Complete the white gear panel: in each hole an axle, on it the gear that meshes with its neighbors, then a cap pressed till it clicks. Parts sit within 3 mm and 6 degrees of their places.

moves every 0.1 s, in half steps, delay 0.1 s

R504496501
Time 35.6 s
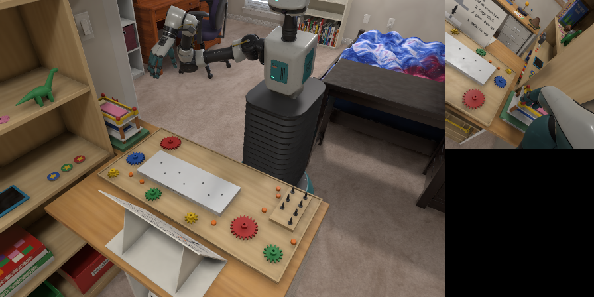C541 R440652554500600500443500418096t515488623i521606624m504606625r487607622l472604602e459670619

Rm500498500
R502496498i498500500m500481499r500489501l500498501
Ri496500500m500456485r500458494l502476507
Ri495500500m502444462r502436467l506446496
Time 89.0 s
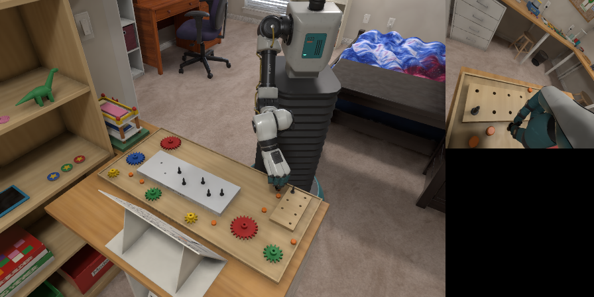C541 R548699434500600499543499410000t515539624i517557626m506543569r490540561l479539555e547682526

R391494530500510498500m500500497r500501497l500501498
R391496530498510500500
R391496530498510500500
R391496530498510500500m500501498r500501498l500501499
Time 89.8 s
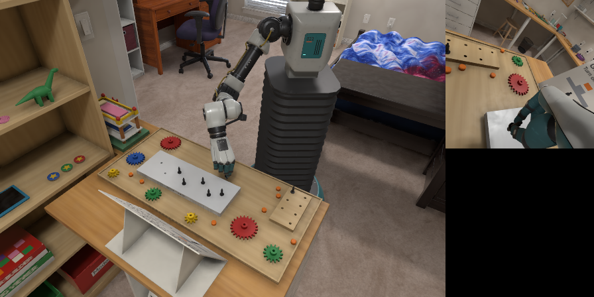C541 R500698447500600498529498404000t515539624i516557625m507545564r490542556l478541551e498672547

R391496530498512500500
R391496530498510500500
R391496530498510500500
R391498530498510500500
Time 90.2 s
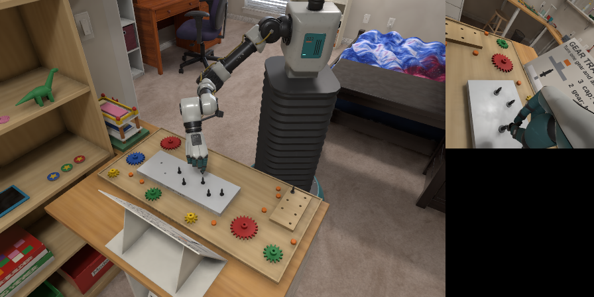C541 R480698452501600497522497403000t515539624i516557625m507545563r490543556l478542551e487662555

R391500530498510502500
R393502530500508502500
R403506527500506500500
R420512523500504500500
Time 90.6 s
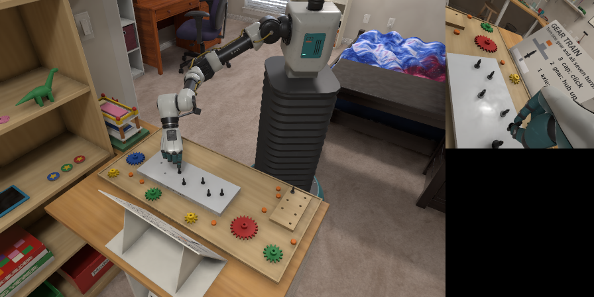C541 R455699459500600496516496401000t515539624i516557625m507545563r490543556l478542551e478649559

R447522515
R475526509500502502500
R493518505
hold
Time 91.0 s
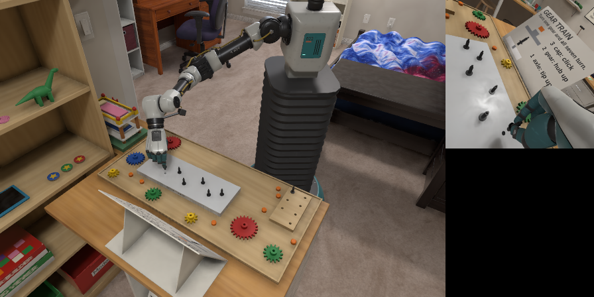C541 R445704462500600496514496401000t515539624i516557625m507545563r490543556l478542551e479651557

hold
hold
R504506503496500499500
R503514505492500499500
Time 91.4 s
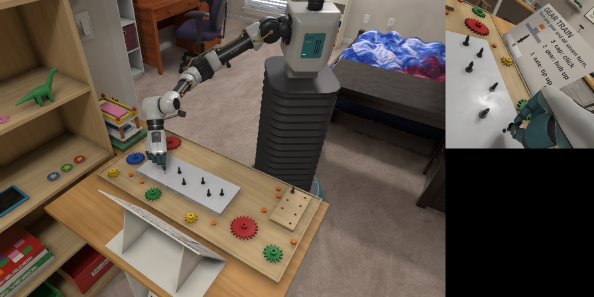C541 R445704462500600496514496401000t515539624i516557625m507545563r490543556l478542551e479651557

R503516506
R501510504
R504508503
R504506501
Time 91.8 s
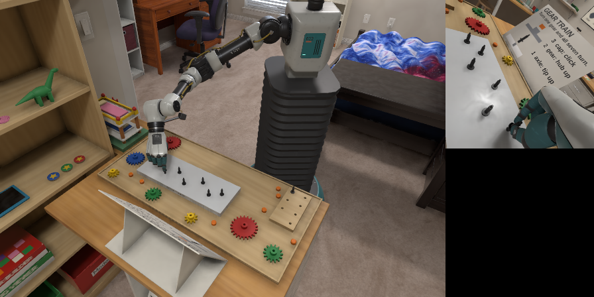C541 R445708462500600493514493401000t515539624i516557625m507545563r490543556l478542551e479652559

hold
R502498502
hold
hold
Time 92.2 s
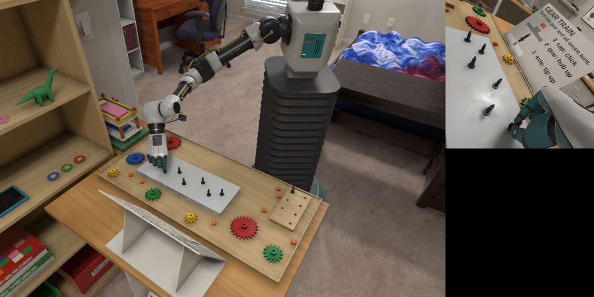C541 R445709462500600493514493401000t515539624i516557625m507545563r490543556l478542551e479652559

hold
R504500503
R504506503
R504510503
R502506500
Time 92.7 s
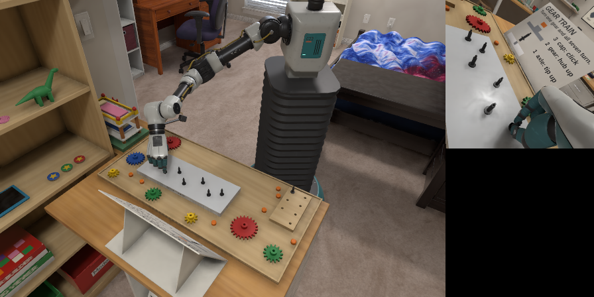C541 R445710462500600493514493401000t515539624i516557625m507545563r490543556l478542551e479653559

hold
hold
hold
Rt501505498i501495498
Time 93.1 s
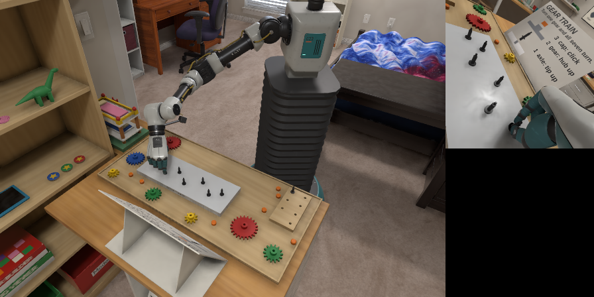C541 R445711462500600493514493401000t515539624i516557625m507545563r490543556l478542551e480654558

Rt500499500i500499500
R504494501t500498500i500502500
R504490501t500496500i499504500
R502476500t500492500i499508500m500500502r500499502l500499501
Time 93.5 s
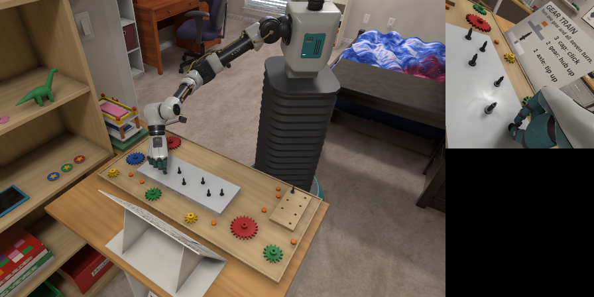C541 R445711462500600493514493401001t515536624i516559625m507545563r490543556l478542551e480653558

R506462501t500492500i499507500m500498506r500496504l501497503
R533454498498496500500t500495500i500504500m500499504r500499505l500499504
R564458493500494500500i500501500m500499507r500499503l500499503
R590470488502490500500m500500505r500500506l501500506
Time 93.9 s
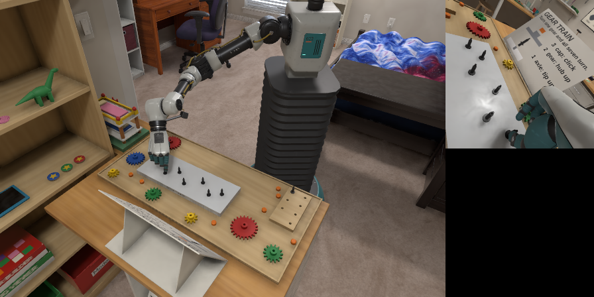C541 R449704461501600492515492401010t515529624i515565625m507544568r490541560l478540554e478650560

R607482484502488500500m499500505
R618492482502484500500r500499505
R618496482502484500500m500500502
R618496482502482500500
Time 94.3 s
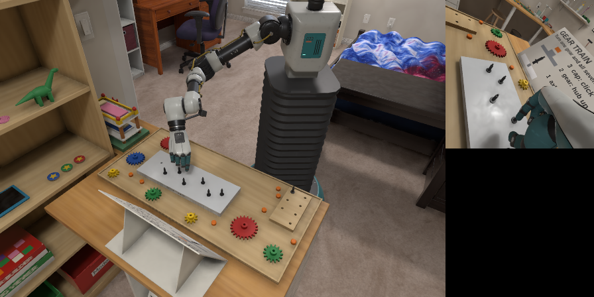C541 R473702457501600494526494403010t515529624i515565626m506544573r490540566l479539559e481656561

R615496483502480500500m500500501
R616496481502480500500
R616496481502480500500
R618496482502478500500
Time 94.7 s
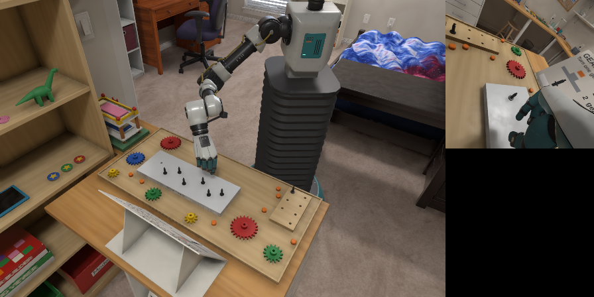C541 R496702453501600496538496408010t515529624i515565626m506544574r490540566l479540559e493669554

R616496481502478500500
R613498483502478500500
R615498483502480500500
R615496483502480500500
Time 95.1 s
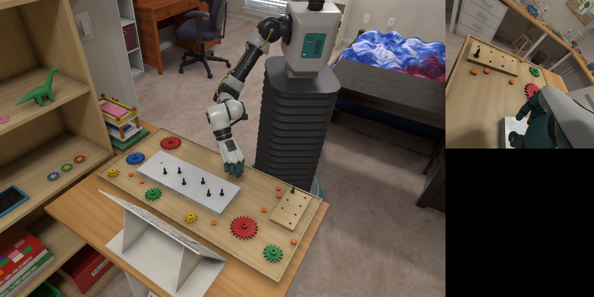C541 R519702448501600497552497415010t515529624i515565626m506544574r490540566l479540559e512680544

R618496482502480500500
R615496483502480502500
R615498483502482502500
R615496483502484502500
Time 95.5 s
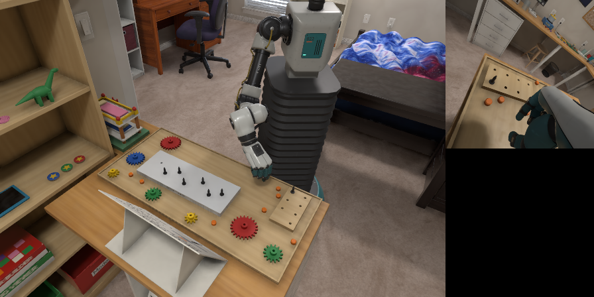C541 R539702445501600498562498422010t515529624i515565626m506544574r490540566l479540559e529684536

R613498483502486500500
R603500486502488500500
R586504490502490502500
R562510492500494502500
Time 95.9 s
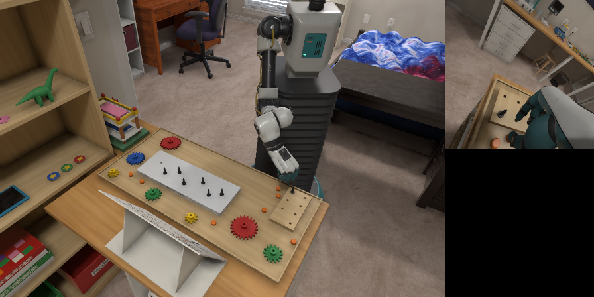C541 R563702440500600500570500428010t515529624i515565626m506544574r490540566l479540559e555683528

R539516495
R516512498498498500500
hold
hold
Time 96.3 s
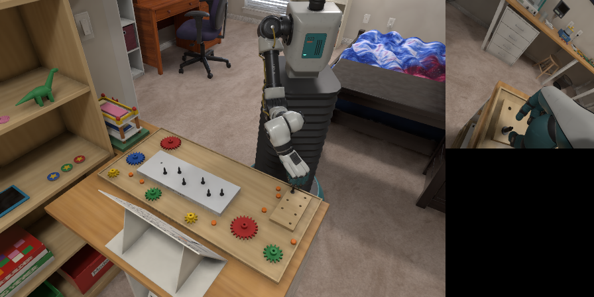C541 R568705439500600500571500430010t515529624i515565626m506544574r490540566l479540559e559682528

hold
R502516502t500504500i500494500
R502534502
R502538502i501494500
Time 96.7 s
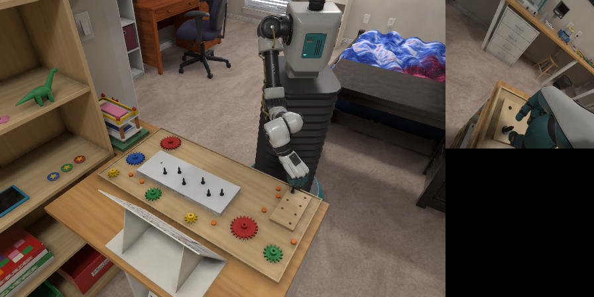C541 R568707439500600500571500430007t515531624i515563626m506544574r490540566l479540559e559683528

R502524502t500503500i501494500
R502510502t500503500i501494500
Rt500503501i501494500
Rt500504500i501494499
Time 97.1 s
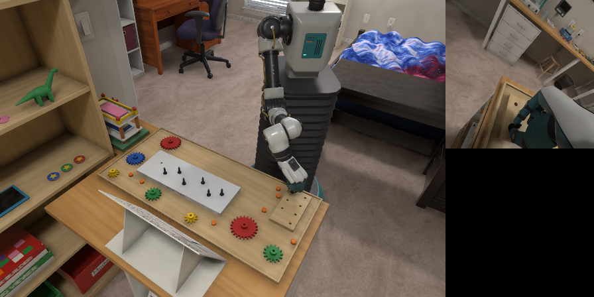C541 R568712439500600500571500430000t515534624i516556626m506544574r490540566l479540559e559684530

R502492502t500501500i500496499
R502478502t501506497i501493497m500500499r500500499l500500499
R502460500t501510496i501489496m500500497r500500497l500500497
R502440500t501512496i502489496
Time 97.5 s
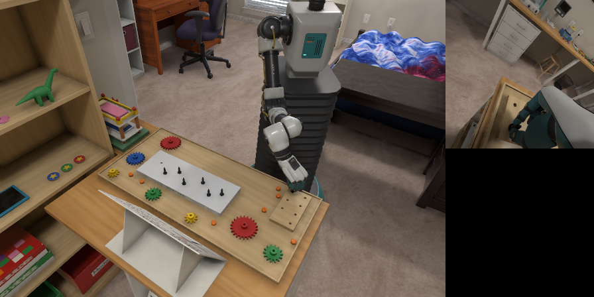C541 R568710440500600500571500430000t515534624i516553626m506544574r490540566l479540559e559684530

R502430502i502489496m500500497r500500497
R502436502m500500497r500500497l501500498
R502450502502500500500m500500497l501501498
R502472502m500500497r500500497l500501498
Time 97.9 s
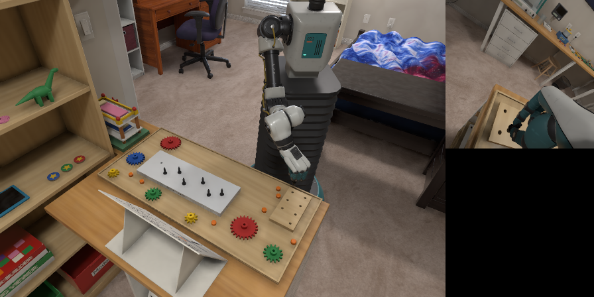C541 R568698439500600499571500429000t515535624i517553626m506544570r491540562l479540556e559681527

Rm500500497r500500497l500500498
hold
Rm500500497r499501497l500500498
hold
Rm500500497l500501498 B502498496
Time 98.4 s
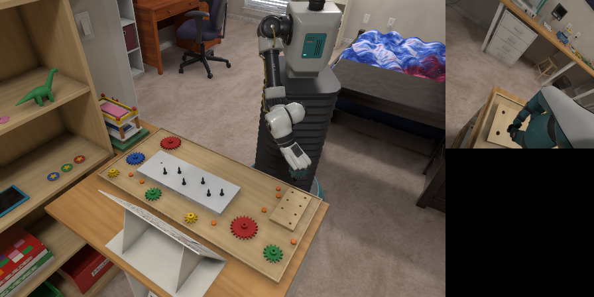C541 R568696440500600500571500430000t515535624i517553626m506544565r490540558l479540553e560680525

B507491485
R500496500t502511497m500501498r500502499l500501499 B513482469
B519472453
B525465440
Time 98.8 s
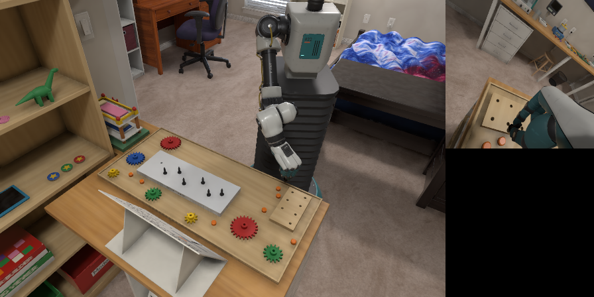C541 R555695438499600500567500425000t515535624i517553626m506545563r490542556l478541551e554680524

B528460432
B528459429
B527460432
B525464437
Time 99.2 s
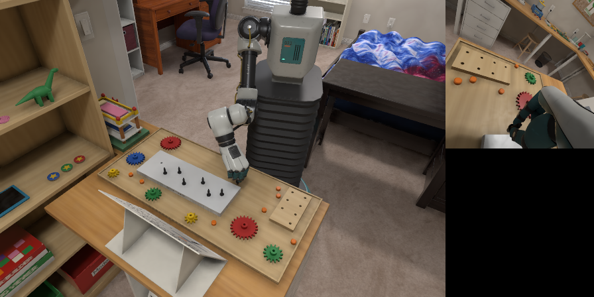C541 R510696437500600500551500414000t515535624i517553626m506545563r490542556l478542551e528680522

B520471449
B515479463
B508489481
hold
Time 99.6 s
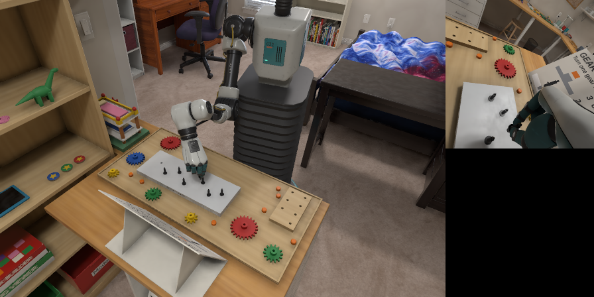C541 R479696443500600500538500408000t515535624i517553626m506545563r490542556l478542551e506680525

hold
hold
hold
hold
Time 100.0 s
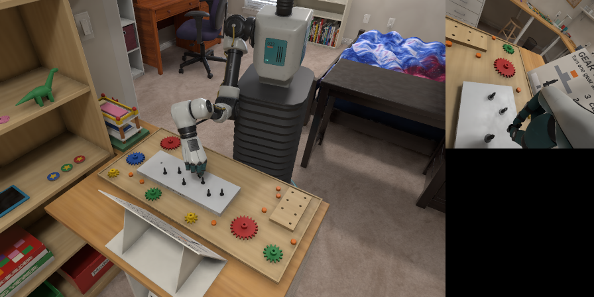C541 R481696443500600500538500408000t515535624i517553626m506545563r490542556l478542551e506680525

hold
hold
hold
R490492511500506500500
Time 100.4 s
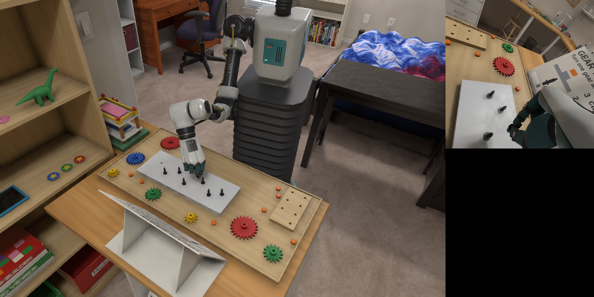C541 R480696443500600500538500408000t515535624i517553626m506545563r490542556l478542551e506680525

R475488523500514500500
R457486536498524500500
R450490544498532500500
R447494545498536500500
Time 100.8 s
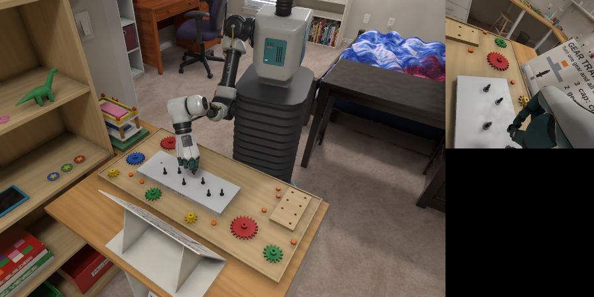C541 R474694448500600499527499404000t515535624i517553626m506545563r490542556l478542551e503682528

R452494542500538500500
R456494538500540502500
R459496535500540502500
R459498537498538502500
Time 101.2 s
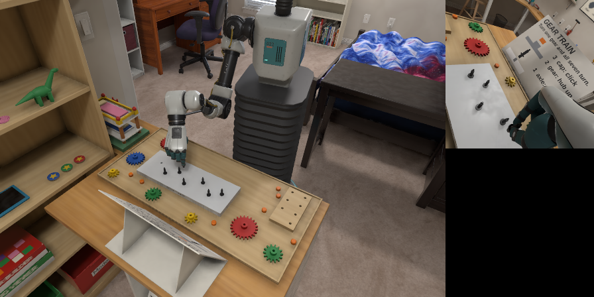C541 R463694457500600499497499400000t515535624i517553626m506545563r490542556l478542551e497687539

R459498537498538502500
R461498537498538500500
R461498535500538500500
R459498535500540502500
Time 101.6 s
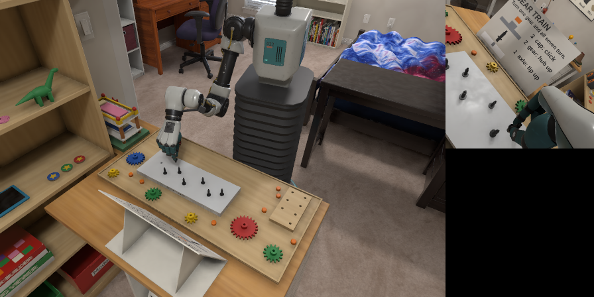C541 R455694464500600497473497404000t515535624i517553626m506545563r490542556l478542551e495689545

R459502535500540502500
R456504538500540502500
R454510540500538502500
R452518542500536502500t502512496r500501499
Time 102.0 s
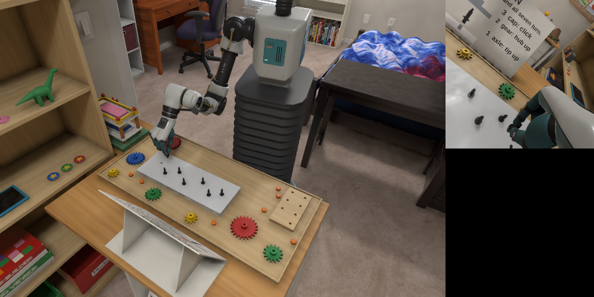C541 R445695472498600497445497417000t515535624i517553626m506545563r490542556l478542551e491690553

R454530538500534502500
R470536526500524502500
R488534513500514502500
R499522504
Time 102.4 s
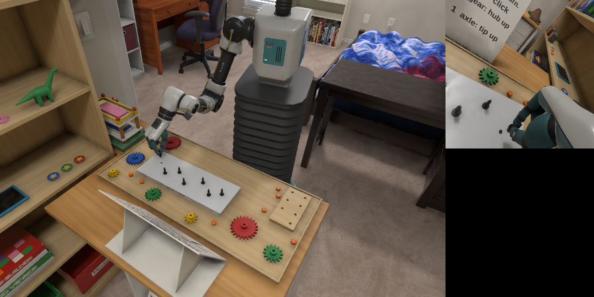C541 R438702478497600497432496427000t515536624i517553626m506545563r490543556l478542551e489691559

hold
hold
hold
R506498497
R509500493
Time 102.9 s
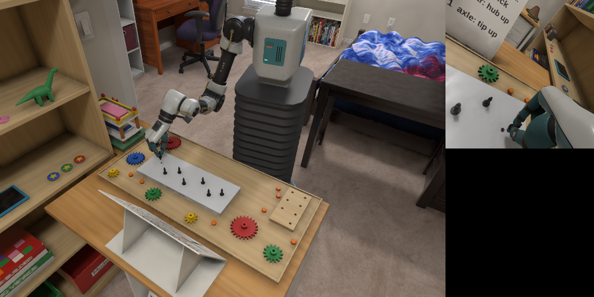C541 R438704478497600498431496428000t515536624i517553626m506545563r490543556l478542551e491691560

R507506493
R505510497
R502514500
R502512502
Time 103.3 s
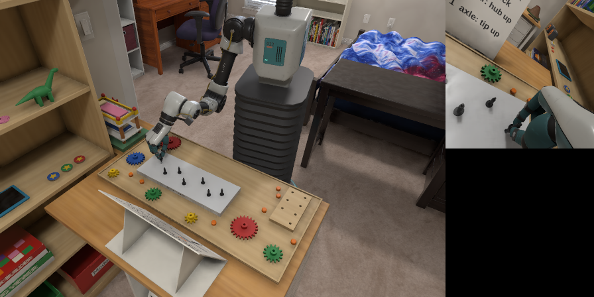C541 R439706477497600498431496428000t515536624i517553626m506545563r490543556l478542551e493692559

R502508502
R502506500
hold
R504500501
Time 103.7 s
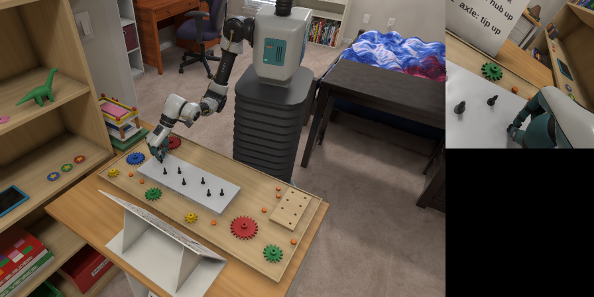C541 R439709477497600498431496428000t515536624i517553626m506545563r490543556l478542551e493692560

hold
hold
hold
R502502500
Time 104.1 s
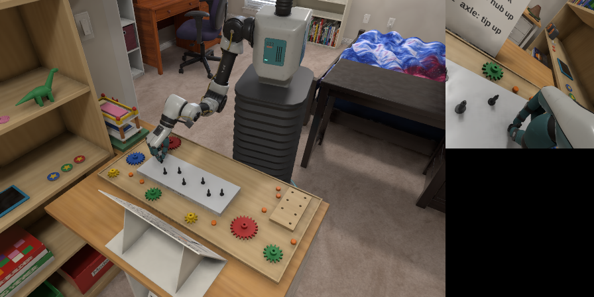C541 R439709477497600498431496428000t515536624i517554626m506545563r490543556l478542551e493692560

R502508500
R502510502
R502506502
hold
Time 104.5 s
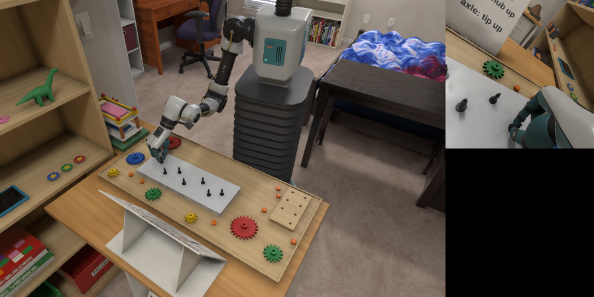C541 R439711477497600498431496428000t515536624i517554626m506545563r490543556l478542551e494692561

R502498500
hold
hold
hold
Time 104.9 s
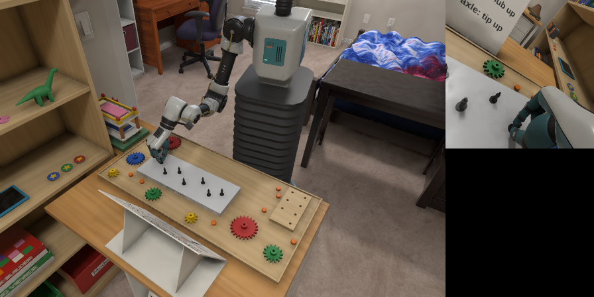C541 R439711477497600498431496428000t515536624i517554626m506545563r490543556l478542551e494692561

Rt502506498i501494498
R504494501t500501500i500499500
R504494503t500498500i500502500
R504492503t500496500i500504500
R504480503t500489500i499513499m500500502r500499502l500499501
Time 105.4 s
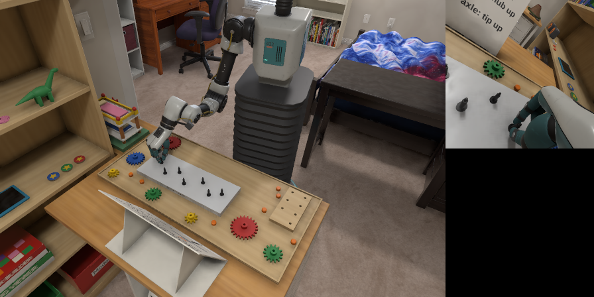C541 R439711477497600498431496428000t516535624i516555626m506545563r490543556l478542551e494692561

R503466505500502500500t500486500i499520498m500497504r500498506l501497503
R505464525500508500500t500491500i499514499m500500505r500499504l501498505
R506470547500516500500i499506500m500499508r500497504
R509480568500526498500r500499505l500500502
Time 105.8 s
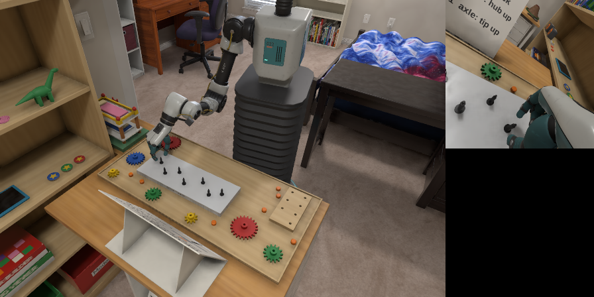C541 R440706480497600498428496431021t516522624i516573625m506544567r490541560l479539555e493692563

R510488576500532498500m500500506l500500502
R510494576502534498500m500500502
R508498572503534496500t499500500m500500502r500500502l500500502
R508500572503534496500m500500501l500500502
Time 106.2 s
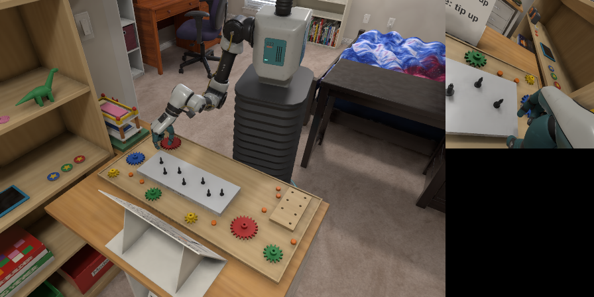C541 R441704495497600498415497448021t516522624i515572625m506543573r490540565l479539557e494693574

R508502572502534498500
R508506572502532498500l501500502
R509512566502526498500
R506520545502518498500
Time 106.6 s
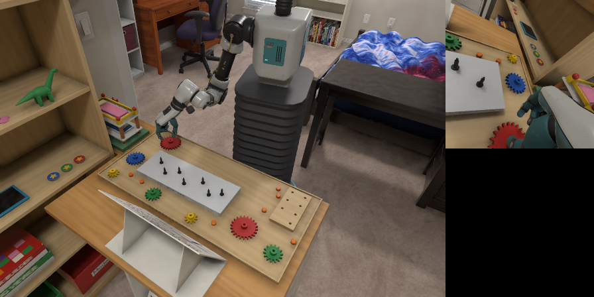C541 R443705509499600499405499469021t515522624i515572625m506543574r490540566l479539559e494693585

R505522523
R503516506500504500500
hold
hold
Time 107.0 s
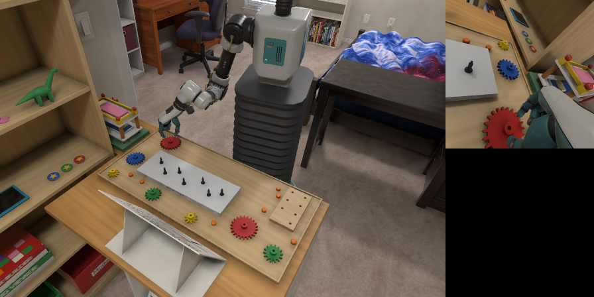C541 R444709514500600500403500475021t515522624i515572625m506543574r490540566l479539560e496692589

hold
hold
hold
R500498498
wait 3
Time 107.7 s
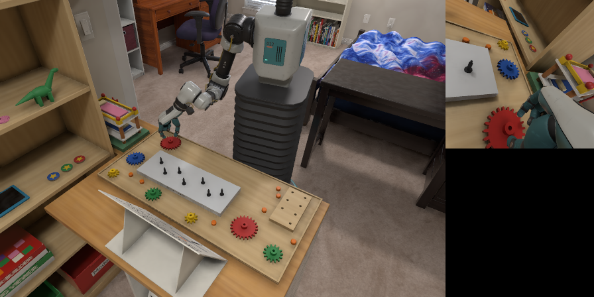C541 R443709514500600500403499475021t515522624i515572625m506543574r490540566l479539560e496692589

R502514498t500504500i500495500
R502530498
R502532498t500504500i500495500
R502520498t500504500i500495500
R502510500i500495500
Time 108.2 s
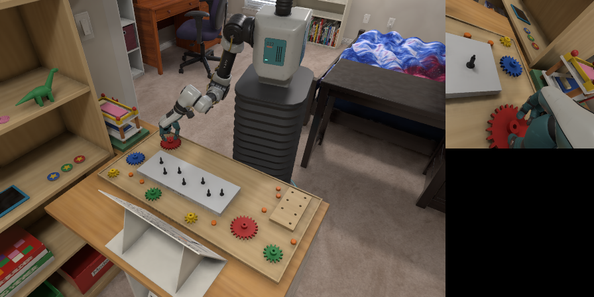C541 R443714514500600500403500475014t515526624i515568625m506543574r490540566l479539560e498693590

R502504500t500503500i500495500
Rt500503500i500495500
R502494498t500504500i500494500
R502480498t500501500i500497499
